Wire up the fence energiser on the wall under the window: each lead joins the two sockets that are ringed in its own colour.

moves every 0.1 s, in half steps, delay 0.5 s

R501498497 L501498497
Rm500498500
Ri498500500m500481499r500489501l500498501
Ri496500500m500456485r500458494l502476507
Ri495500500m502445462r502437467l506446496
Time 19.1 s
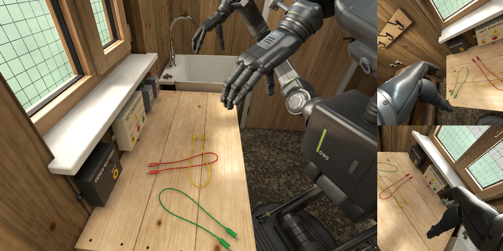C539 R518567459500600500405500470096t515488623i521606624m504606625r487607622l472604602e591573483 L530559348500600500596500530096t515512623i521394624m504394625r487393622l472396602e592539291

Rm502458456r503449447l507439468
Ri498500500m502482469r502476456l505461455
Rr501496479l501489465
Rm500499494l500501483
Ri500499500m500500495r500501495
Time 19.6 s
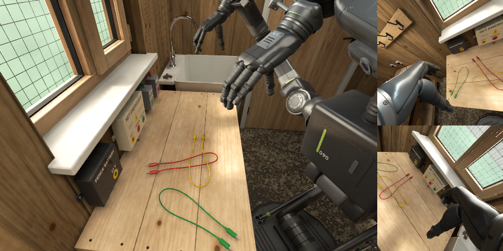C539 R518567459500600500405500470081t515488623i517606624m504562610r488563614l474577609e591573483 L529559348500600500595500530096t515512623i521394624m504394625r487393622l472396602e592539291

R498496492t500506501i500494501l501500497
R493496483t500511501i500489501
R491498480t500512501i499486498
Rt500511499i499486492
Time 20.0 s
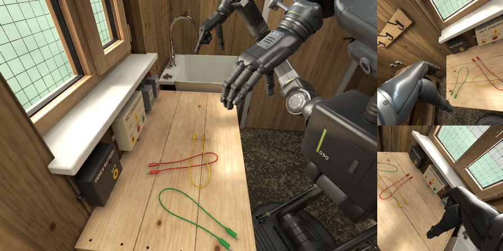C539 R518567459500600500405500470072t515488623i516605624m506544578r490539570l478539563e591573483 L529559348500600500595500530096t515512623i521394624m504394625r487393622l472396602e592539291

Rt500511494i500486485
Rt500513485i501488485
Rt501511484i502490491
R501496497t501508488i502490497
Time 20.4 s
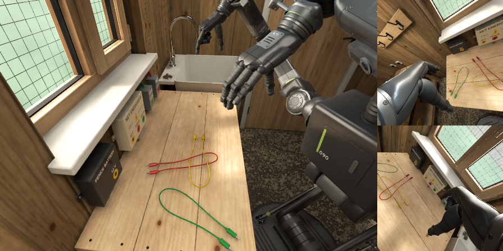C539 R517567457500600500405500470056t515498624i515593625m506544574r490540566l479539560e591572483 L529559348500600500595500530096t515512623i521394624m504394625r487393622l472396602e592539291

Rt501510495i501494500
Rt501510498i501495500
Rt500504500i500496500
R502500499t500501500
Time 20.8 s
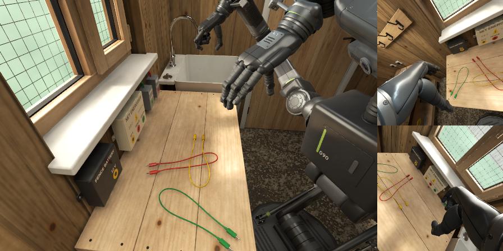C539 R516567456500600500405500470031t516514612i516576608m506544574r490540566l479539560e591572483 L529559348500600500595500530096t515512623i521394624m504394625r487393622l472396602e592539291

R501506504497504499500
R497516509492510496500t500503500
R495528516489518491500t500502499i500499499
R490540520484524488500t500505498i501495498m500500499r500500499l500500498e497530511
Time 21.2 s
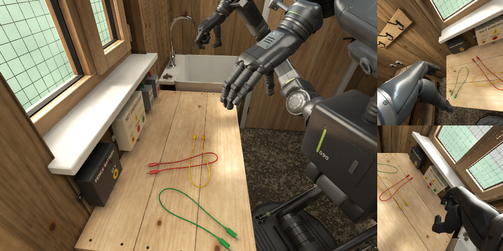C539 R516567456500600500405500470017t517524607i517568608m506544574r490540566l479539560e591572483 L529559348500600500595500530096t515512623i521394624m504394625r487393622l472396602e592539291

R486552523481530485500t500502500i500500499m501500500r500499500l500500499e495536512
R483566524477536482500t501504499i501496499m500500499r500500499l500500499e496546514
R480578521474540479500t500500501i499502501m500500501r500500501l500500501e485554513
R473588515473544475500e483562512
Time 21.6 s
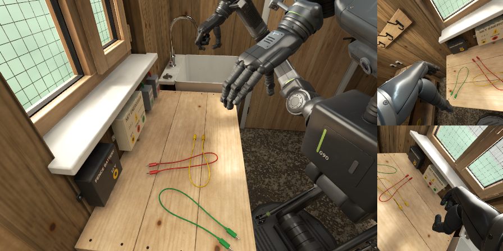C539 R516570458502600496403501476015t517525607i517567608m506544574r490540566l479539560e590574484 L530559348500600500595500530096t515512623i521394624m504394625r487393622l472396602e592539291

R468598506472546473500e473566509
R462604493474548471500i500501500e468568504
R457608478475548468500e460570498
R452612461477550467500e449568491
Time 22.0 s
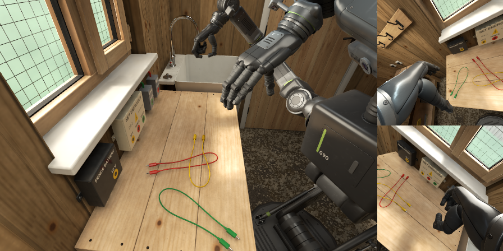C539 R513582462511597480401510497010t517529606i518564607m506544573r490540565l479539559e589582486 L529559348500600500595500530096t515512623i521394624m504394625r487393622l472396602e592539291

R449612445481550466500e445568484 Le497502505
R448608429485548467500e436564476
R447598412490546470500e429554468
R446596396497546470500e422544460
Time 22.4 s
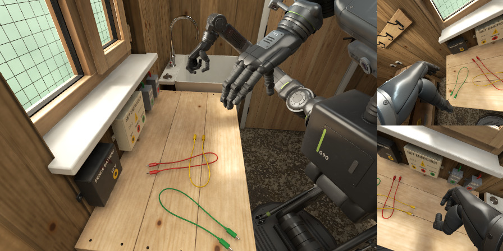C539 R506601461519589458408530523012t517527607i517566608m506544574r490540566l479539560e584595487 L529559348500600500596500530096t515512623i521394624m504394625r487393622l472396602e592538291

R450580390503544476500e425534455
R453564385509540482500e423522449
R458552383513538488500e423512443
R463540384517538493500e426500440
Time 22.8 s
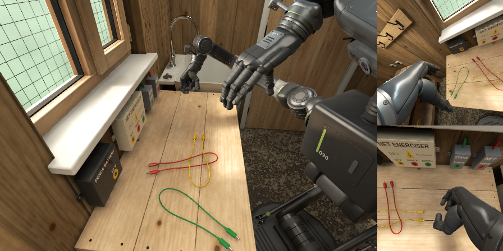C539 R496621448521579442427552544012t517527607i517566608m506544574r490540566l479539560e572607483 L529559348500600500595500530096t515512623i521394624m504394625r487393622l472396602e592539291

R468528388519536500500e432490440
R471518396521534508500e436480439
R473506404523532512500e439474435
R476496413522532516500e446468437
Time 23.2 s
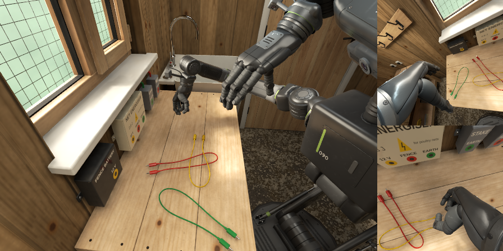C539 R486635427516579440449558563012t517527607i517566608m506544574r490540566l479539560e557612473 L529559348500600500595500530096t515512623i521394624m504394625r487393622l472396602e592539291

R480488424521530520500e453464439
R484484436520526523500e464462446
R487480445518522524500e470462451
R490480455516518524500e475466455
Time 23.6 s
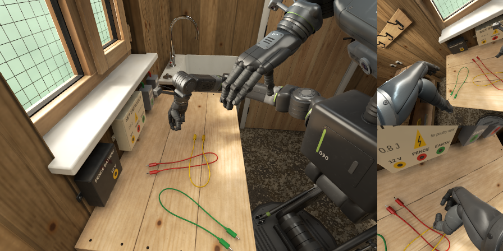C539 R479640408502586449464548580012t517527607i517566608m506544574r490540566l479539560e544609462 L529559348500600500595500530096t515512623i521394624m504394625r487393622l472396602e592539291

R490480463514516523500e483470466
R493480471509514520500e486474469
R496484480507510515500e491478478
R498488486505506509500e493486483
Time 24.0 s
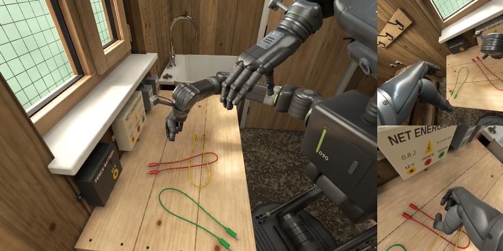C539 R475638395482591463474532591012t517527607i517566608m506544574r490540566l479539560e537602451 L529559348500600500596500530096t515512623i521394624m504394625r487393622l472396602e592538291

R499492492502502506500e498492492 L504498499
hold
hold
hold
